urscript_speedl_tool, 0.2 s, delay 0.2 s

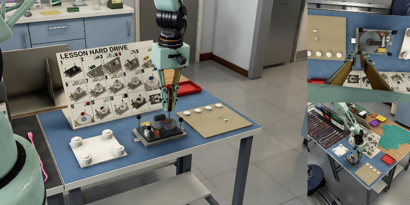R 60 583 1170, -1 100 0, -93 -1 -37, 14. Base. Camera 665, 0 44 90, 100 0 0

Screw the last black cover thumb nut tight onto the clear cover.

speedl(in_tool([0.002, -0.014, 0.000, 0.00, 0.00, 1.48]), a=5)
rq_move(255)
set_base([0.000, 0.000, 0.00])
